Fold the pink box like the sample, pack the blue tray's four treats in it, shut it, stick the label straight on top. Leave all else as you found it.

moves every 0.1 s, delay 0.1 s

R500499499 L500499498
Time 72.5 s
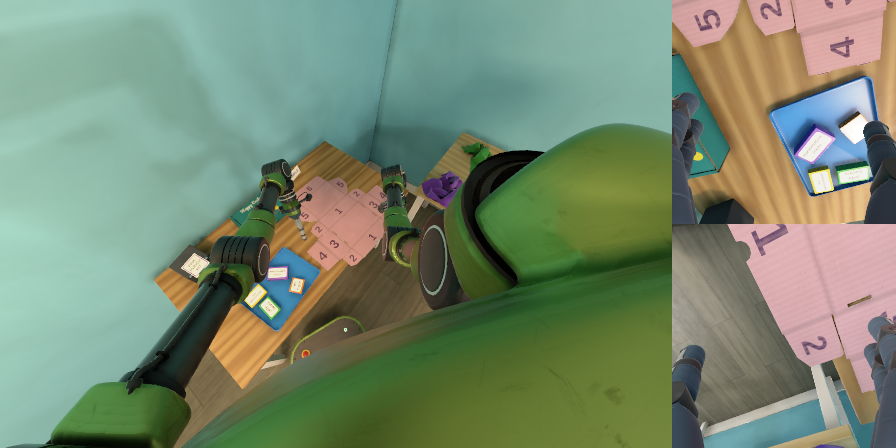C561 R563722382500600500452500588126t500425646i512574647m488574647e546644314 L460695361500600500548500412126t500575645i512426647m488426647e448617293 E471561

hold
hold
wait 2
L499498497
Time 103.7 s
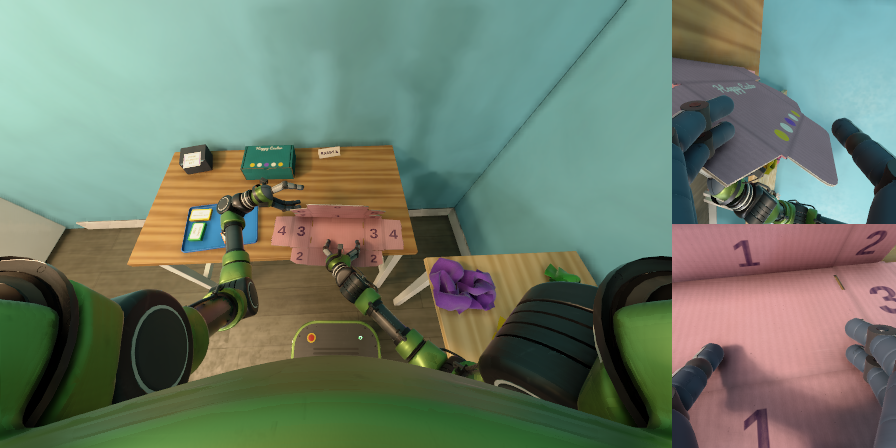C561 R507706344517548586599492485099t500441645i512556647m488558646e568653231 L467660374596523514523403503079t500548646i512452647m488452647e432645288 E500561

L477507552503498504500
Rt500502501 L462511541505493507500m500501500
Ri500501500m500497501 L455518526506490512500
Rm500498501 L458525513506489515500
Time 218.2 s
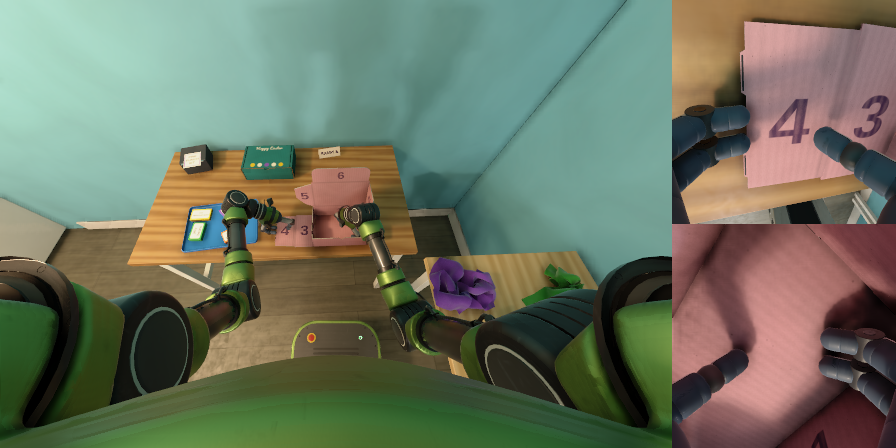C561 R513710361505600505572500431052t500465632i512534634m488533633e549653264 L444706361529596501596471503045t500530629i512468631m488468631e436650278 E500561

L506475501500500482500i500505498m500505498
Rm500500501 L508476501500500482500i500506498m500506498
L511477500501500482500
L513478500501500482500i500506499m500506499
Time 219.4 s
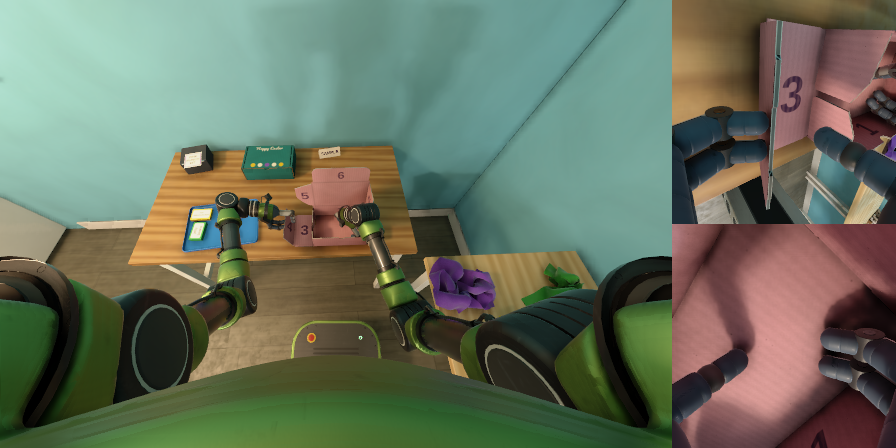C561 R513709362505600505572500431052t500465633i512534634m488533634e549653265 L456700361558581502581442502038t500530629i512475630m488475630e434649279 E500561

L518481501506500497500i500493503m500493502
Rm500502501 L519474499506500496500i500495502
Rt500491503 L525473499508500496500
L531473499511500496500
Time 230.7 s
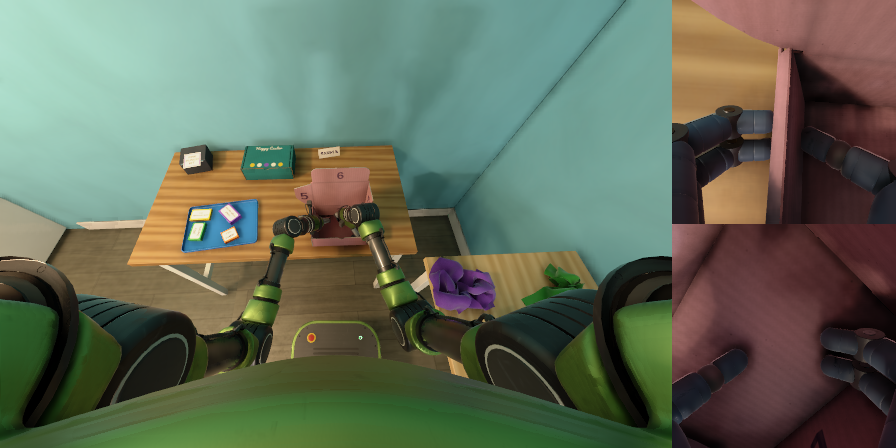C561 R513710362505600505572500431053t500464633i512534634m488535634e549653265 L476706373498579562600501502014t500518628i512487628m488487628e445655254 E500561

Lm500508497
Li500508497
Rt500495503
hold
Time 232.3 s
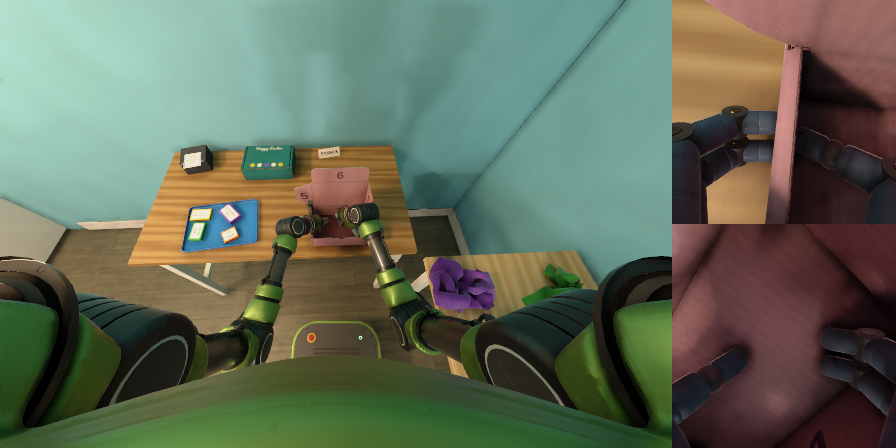C561 R513710362505600505572500431053t500464633i512534634m488534634e549653265 L475707373492579561600505506006t500513626i512490627m488490627e445655255 E500561

hold
L497508501503501500500
L496509501505501500500
Rt500497503 L497510501507501500500
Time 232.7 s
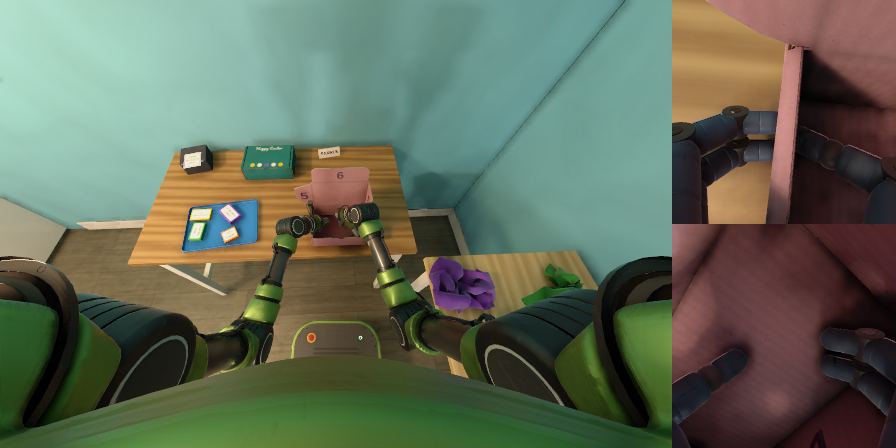C561 R513710362505600505572500431053t500464633i512534634m488534634e549653265 L475707373492579561600506506006t500513626i512490628m488491627e445655254 E500561

Rm500501501 L497511502509501499500t500488493i500508497m500508497
L497511502510501499500
L497512502511502499500
hold
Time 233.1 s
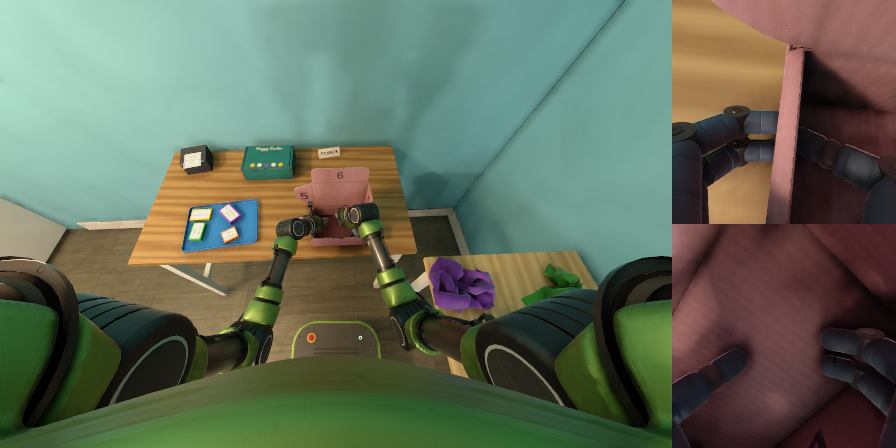C560 R513710362505600505572500431053t500464633i512534634m488534634e548653266 L475706374491577564600505508004t500512626i512491628m488491628e445655254 E500561

L497513502510503500500t500489494m500507497
L498513502510503499500t500493497i500504499m500504499
L499514501t500495498i500503499m500503500
Rt500498503 L500514501t500498499i500501500m500501500
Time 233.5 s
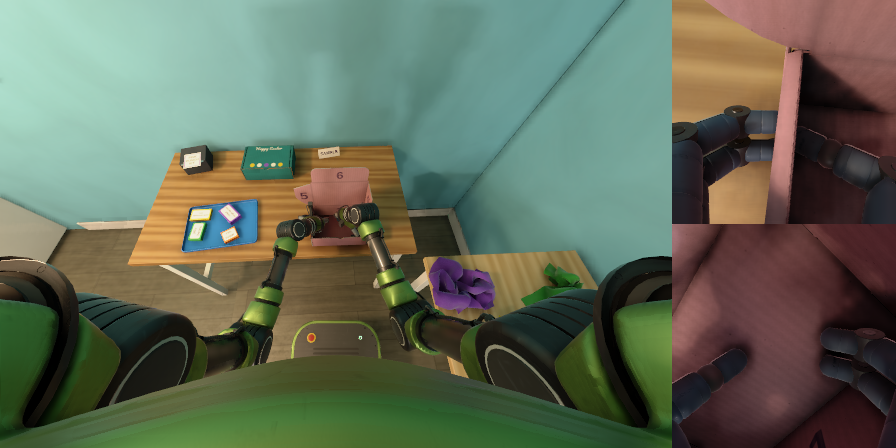C560 R512710362505600505572500431053t500464633i512534634m488534634e548653266 L474706374490575566599508507004t500512627i512491629m488491628e444655253 E500561

Rt500498502 L500515501507503496500t500500499i500500499m500500499
Rm500502500 Lt500502499i500498499m500498499
Rt500498502 Lt500502499i500498499m500498499
hold
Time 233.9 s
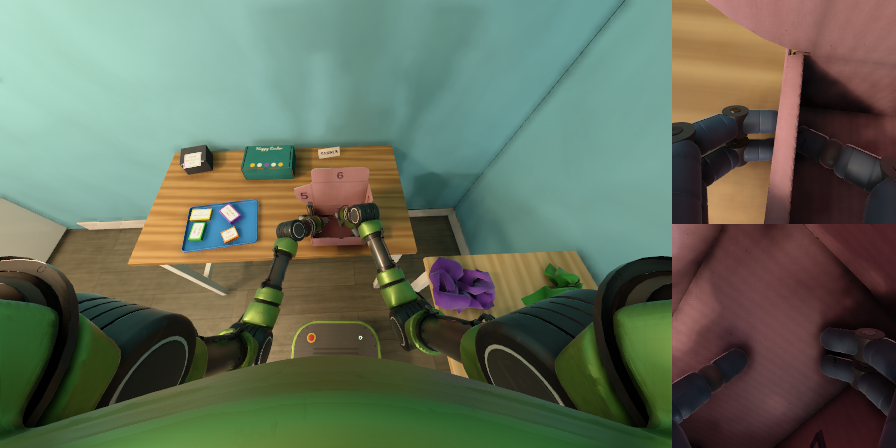C560 R513710362505600505572500431053t500464633i512534634m488534634e549653266 L475706374491575566600505508008t500514627i512489628m488489628e445655253 E500561

L499513500t500501500i500499500m500499500
Rm500501501
Lt500499500
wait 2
L500507499501504498500t500501500i500499500m500499500
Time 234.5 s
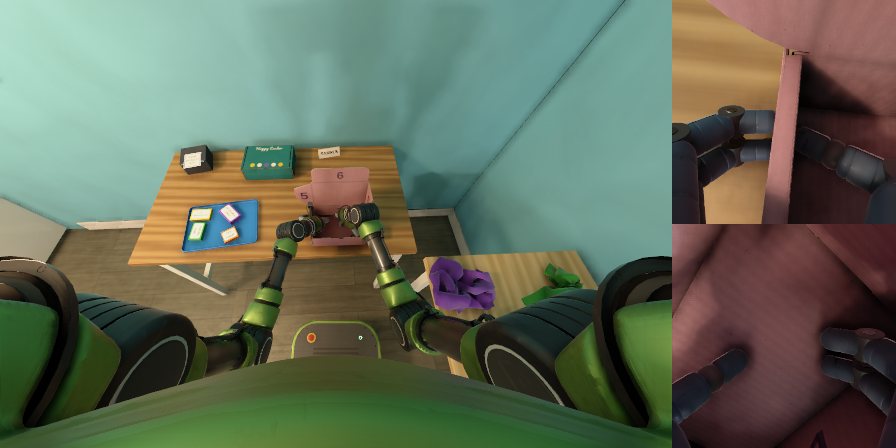C561 R513710362505600506572500431053t500464633i512534634m488535633e549653265 L475706374492574567600505507009t500514626i512488628m488488628e445655253 E500561

L501499497497505496500t500504501i500495501m500494501
L501488496495505496500t500505502i500494502m500493502
Rt500498503 L501476494496505495500t500505502i500494501m500494502
Rm500499502 L502463487495506493500t500506502i500494501m500494502
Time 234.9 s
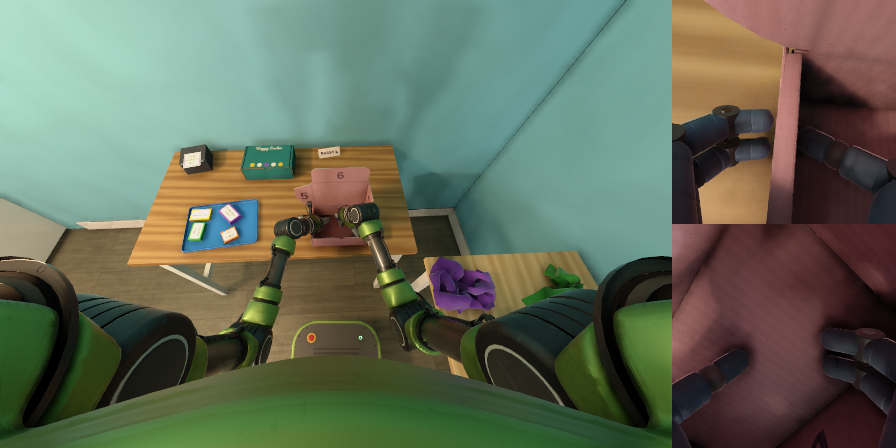C561 R513709361505600505572500431052t500466632i512534634m488536633e549653264 L476703372497578562600501503019t500519628i512483630m488482629e445655252 E500561

L501457479493507492500t500505501i500494501m500495501
Rt500496503 L497456475493511490500t500505501m500496501
Rm500498501 L492461474495515489500
Rm500498501 L486468478499518490500m500498500
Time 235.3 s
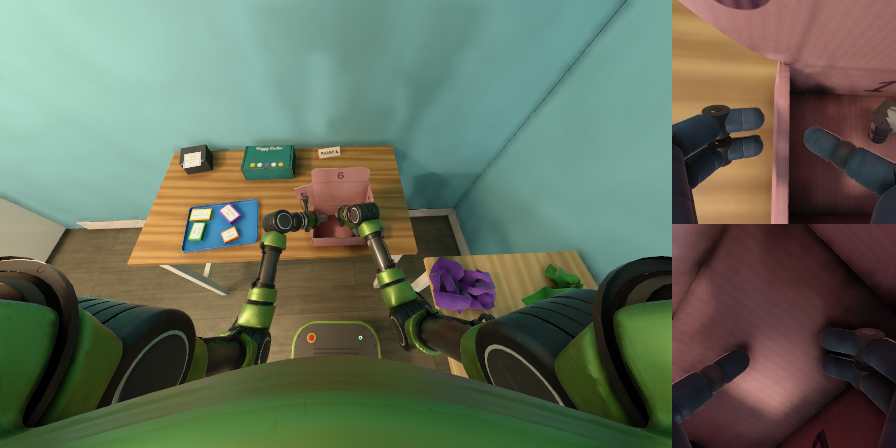C561 R513709362505600505572499431053t500465633i512534634m488536634e549653265 L476690365511582556599491493030t500524629i512477630m488477631e444655250 E500561

Rt500496503m500498501 L481475483503520491500i500499500m500499500
L479479488506522492500
L477481490508522493500
Rm500497501 L477481492509523494500
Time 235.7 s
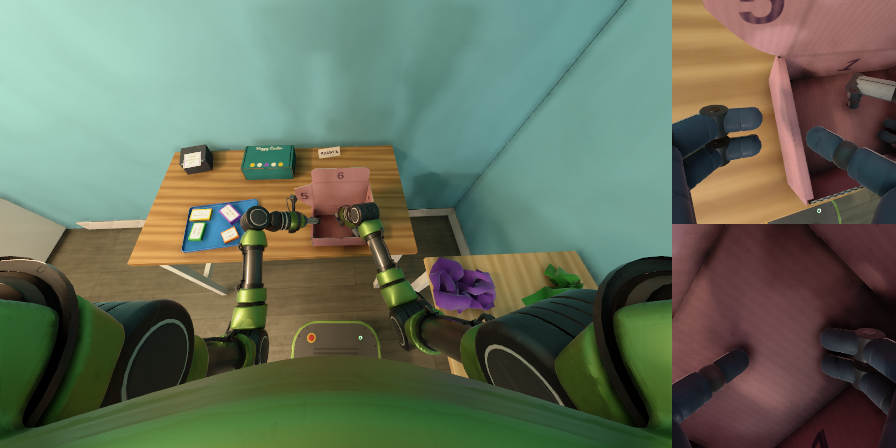C561 R513709362505600505572499431053t500465633i512534634m488535634e549653265 L470682360531577555594483470031t500525629i512476631m488476631e444655250 E500561

L477483495510522495500
Rt500495503 L478486503512521498500
L479490512515518501500
Rt500495502 L480493520517516503500
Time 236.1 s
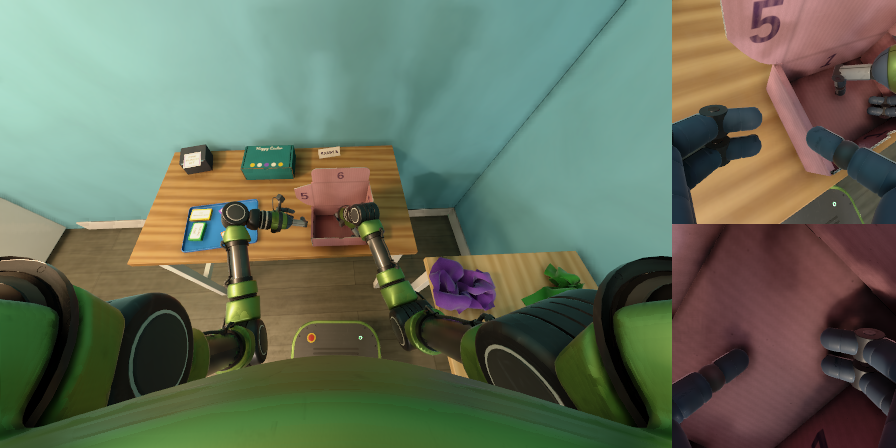C561 R513709362505600505572499431053t500465633i512534634m488535634e549653265 L463677360547569556584486447031t500525629i512476631m488476631e442655256 E500561

Rm500497500 L482495527518515505500
L487497536517515506500
L495498544514515508500
Rt500496503 L509500548510512507500
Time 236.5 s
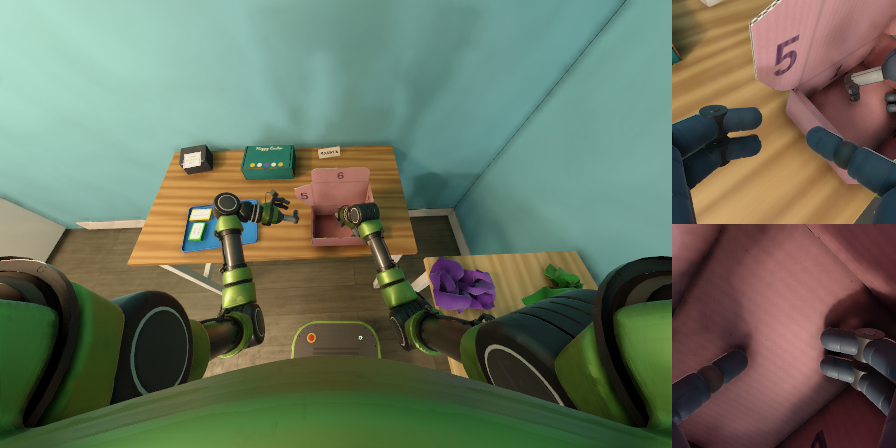C561 R513710362506600505572499431053t500464632i512534634m488534634e549653265 L459676370553560559574501433031t500525629i512476631m488476631e439653267 E500561

L522501546505509506500
L532501533501504504500
L535501517498499503500
Rm500498501 L528500497494493500500
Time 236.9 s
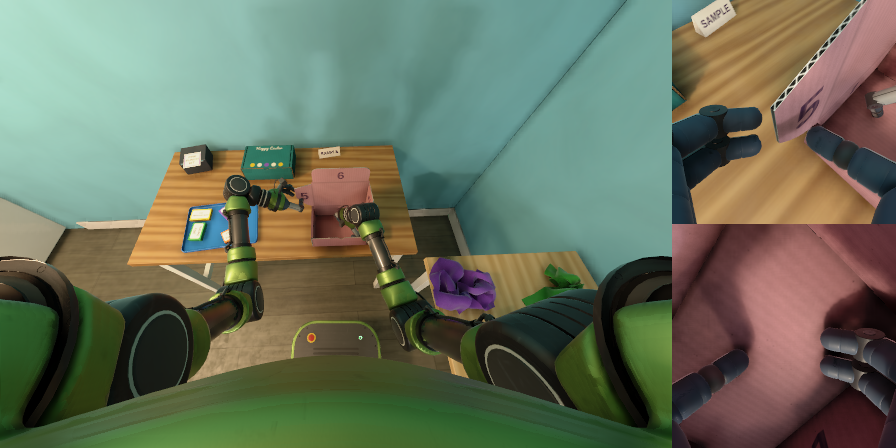C561 R513710361505600505572499431052t500465632i512534634m488534634e549653264 L467676382554561558569508428031t500525629i512476631m488476631e439650278 E500561

L517498482490487498500
L510498476486484496500
Rt500495504 L509497476485483494500
L511497479485484491500
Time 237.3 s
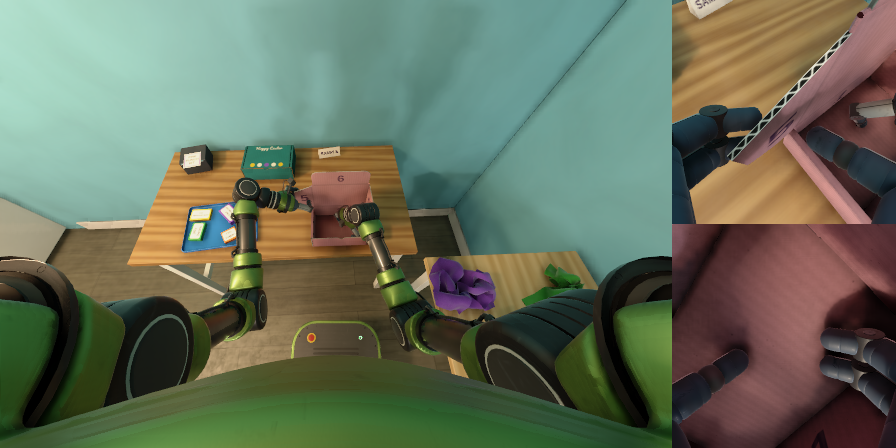C561 R513710362505600505572499431052t500465632i512534634m488534634e549653265 L471675376547567557579497439032t500525629i512476631m488475631e441652271 E500561

Rt500494504 L514497480486484488500
L517496482489486484500m500503499
L522496484493487481500m500504498
L526496487497489479500m500505498
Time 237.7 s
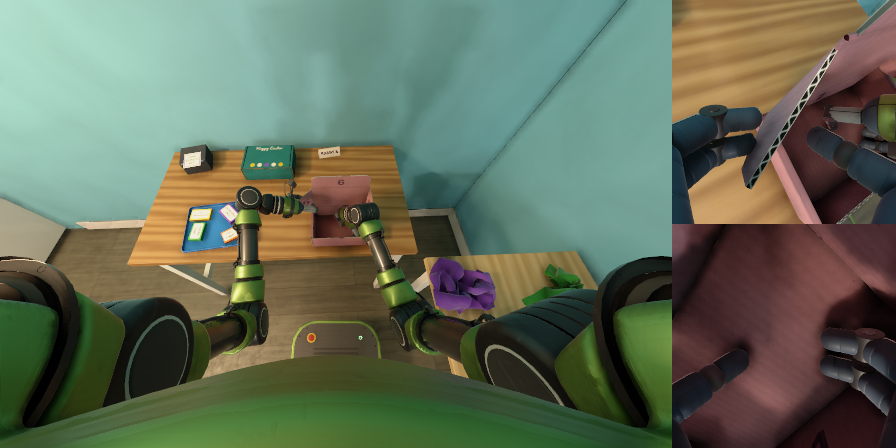C561 R513709362505600505572500431052t500465633i512534634m488534634e549653265 L476674370548568556586477454033t500525629i512476631m488473632e443654263 E500561

Rm500499501 L530497490501489478500m500503499
L535498497506490480500m500505499
Rt500493503 L538501504509491482500m500502499
L536503513511494481500t500497499i500505499m500502499
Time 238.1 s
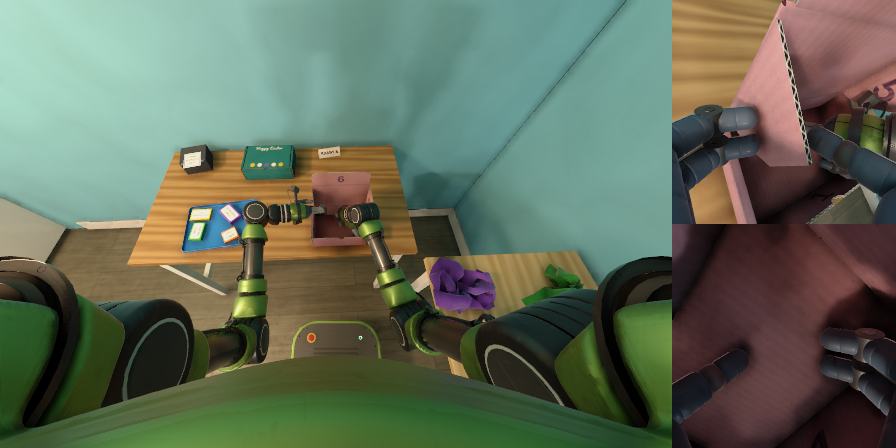C561 R513709362505600505572500431052t500465633i512534634m488534634e549653265 L486673369555554564583460462033t500525629i512473631m488477631e444655254 E500561

L531504521511497480500t500496498
L522504527514498480500i500505499
Rm500500501 L514504527514498483500t500496498i500504499m500502499
Rm500501501 L504503511508498492500t500497499i500504499m500503499
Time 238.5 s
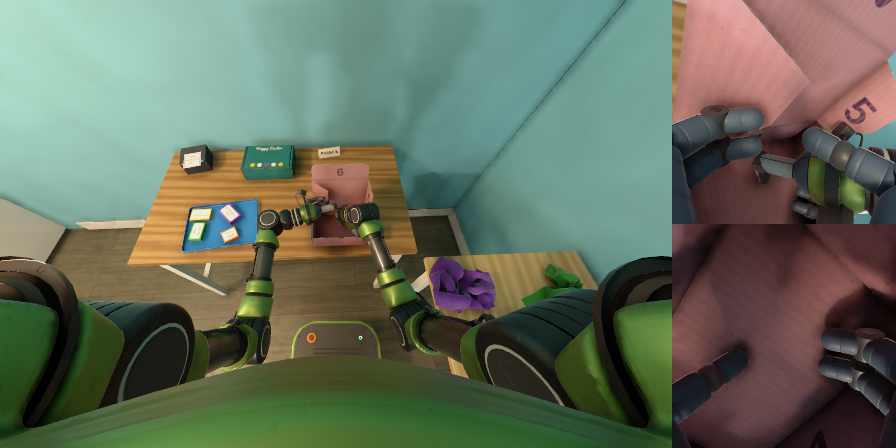C561 R513710362505600505572500431052t500464633i512534634m488533634e549653265 L495673376562532572575449458026t500521627i512478629m488477630e445655258 E500561

L497502491498498501500t500496499m500503499
L493501475491498508500t500503503i500499502m500500502
L490502468486498511500m500499502
Rm500501501 L487502469484496510500t500504502i500497502m500499501
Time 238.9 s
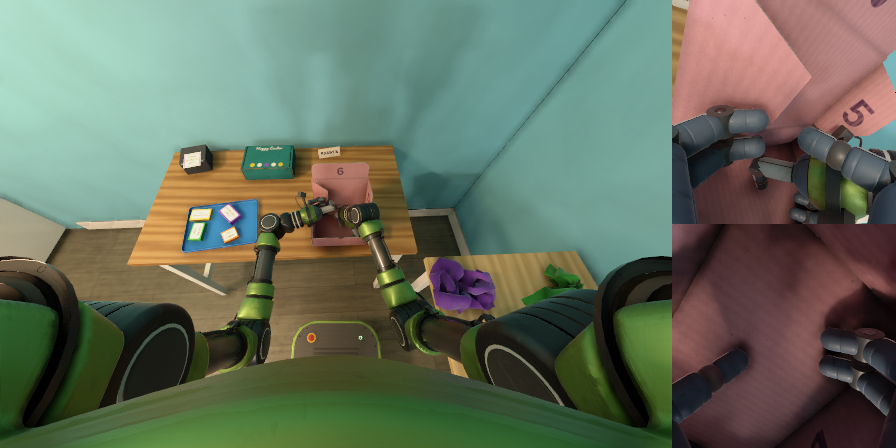C561 R513710362505600505572500431052t500465633i512534634m488533634e549653265 L493674371559538571578450462025t500521629i512480630m488479631e444655252 E500561

L485502472483495509500i500497502
Rm500502501 L484502475483494508500
L484502478484494507500
L488501484488495504500
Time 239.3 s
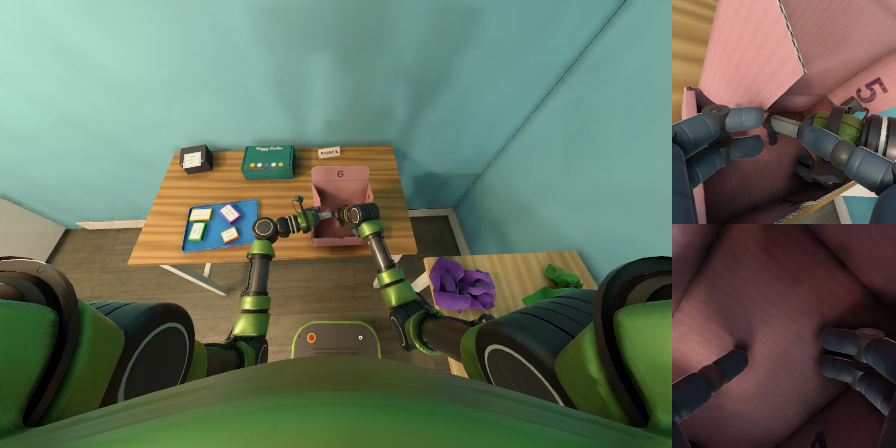C561 R513710362505600505572500431052t500465633i512534634m488534634e549653265 L488675362551556566584452476028t500523629i512477632m488478630e444655244 E500561

hold
L497501497497499501500i500501499
Rm500503501
hold
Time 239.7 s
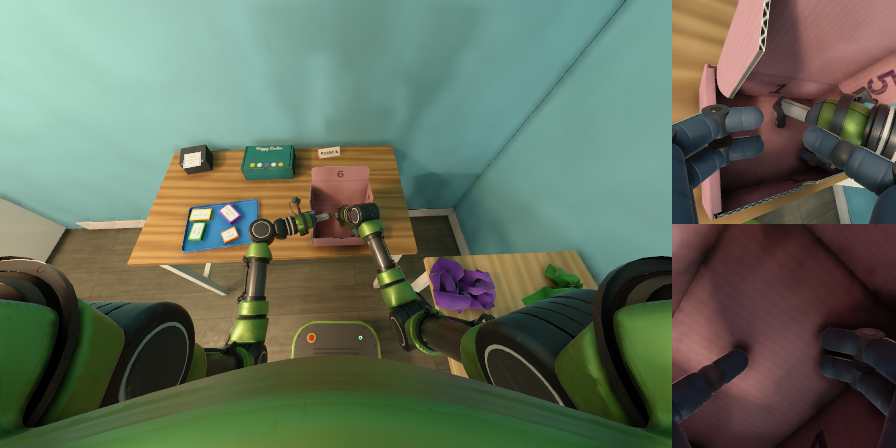C561 R513710362505600505572500431052t500465633i512534634m488534634e549653265 L486675360548561564586452481027t500523629i512478631m488478630e444655242 E500561

hold
hold
hold
Rm500503501 L497501480499499501500
Rt500493503 L491502462498498501500t500503500i500497500m500497500
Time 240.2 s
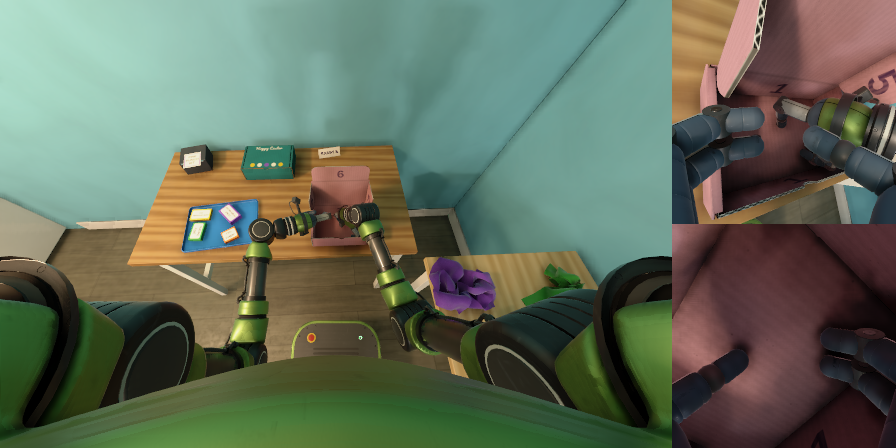C561 R513710362505600505572500431052t500465633i512534634m488534634e549653265 L486675360548561564586452481027t500523629i512478631m488478630e444655241 E500561

L476504460495496503500
R502510496m500503501 L461505472493493505500t500504500i500496500m500496500
R502501496t500492504 L450507487491491506500t500504500i500496500m500496500
R502489496 L445508496490490507500t500504500m500496500
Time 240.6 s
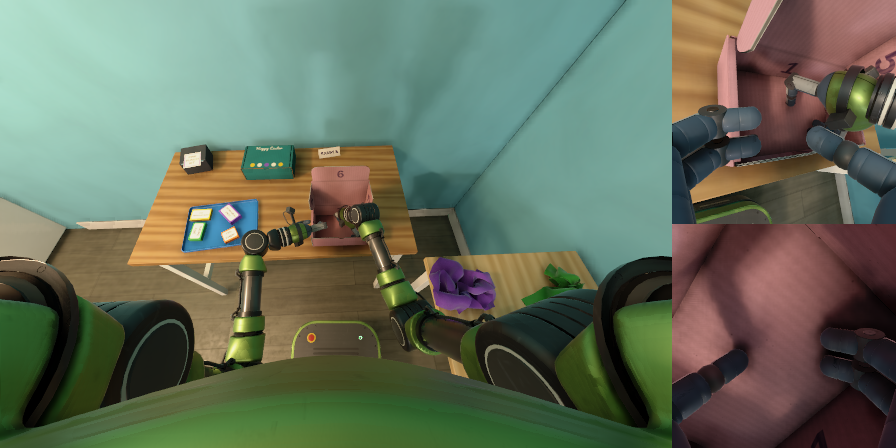C561 R513710362505600505572500431053t500464633i512534634m488535634e549653265 L478676349542565563588455487034t500526629i512475631m488475631e446654231 E500561

R501471494t500494503 L444508500489489507500t500505500i500496500m500495500
R501452492m500501500 L442507500489489507500
R500438489t500504498m500499500 L441507500489489507500t500505501i500495501m500495501
R502435483t500506497m500498500 L439507500489489508500
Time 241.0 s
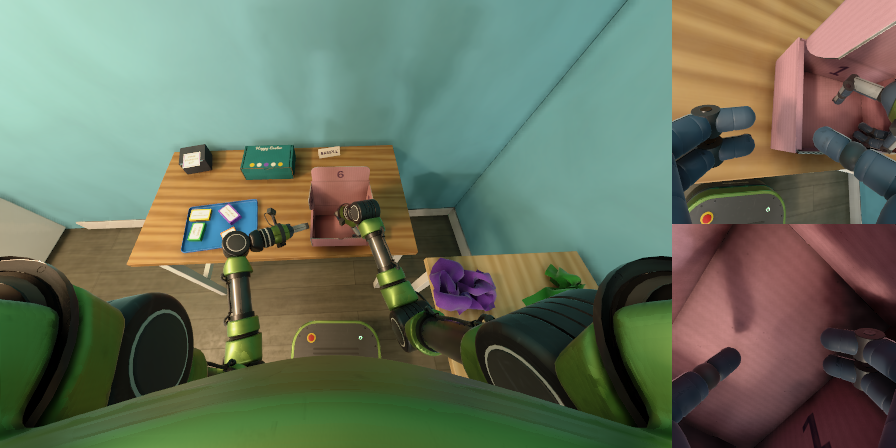C561 R514703359507600503572497431061t500458636i512534634m488537634e549653263 L462679347532574559592460501043t500531629i512471631m488471631e448654230 E500561

R510446474500497499500t500506497m500498499 L436507502488488508500t500505505i500494504m500495505
R520461468501494499500 L433507504488487509500t500504505i500495505m500495505
R538477474502489499500 L430506505487487509500t500505506i500495506m500495506
R552487485503485499500 L429505506487486509500t500504505i500497505m500496505
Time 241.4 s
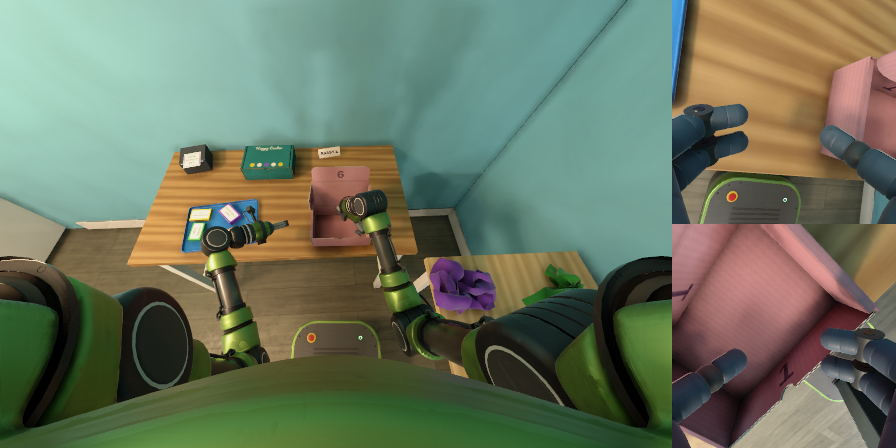C561 R517684351508600504575497434053t500464633i512534634m488535634e551654258 L439682349517584552593470519055t500537634i512464635m488464635e447655240 E500561

R563493495504481500500 L429505506487486509500t500504506i500496506m500496506
R566496501504479499500 L429506506487486509500t500503505i500497505m500497505
R565497503504479499500 L429506506487487509500t500504505i500496505m500497505
R560497504505478499500 L428506506487487509500t500503505i500497505m500497505
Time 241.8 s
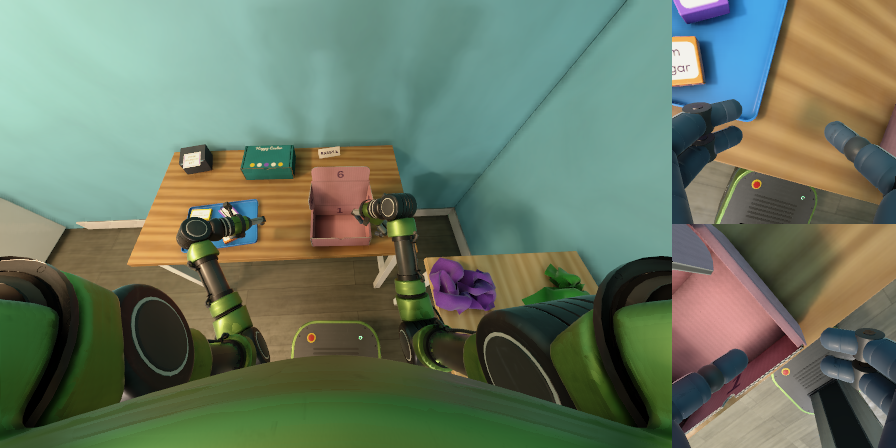C561 R536682350507599510586499450053t500464633i512534634m488535634e554655254 L416684351502591541592482536065t500542641i512459642m488459642e441655251 E500561

R550498504505477499500 L428505506487487510500t500504504i500496504m500496504
R538499504505477499500 L432505506488487509500
R528500503505477499500 L451503504491491507500i500499501m500499501
R521501503505477499500 L472501502
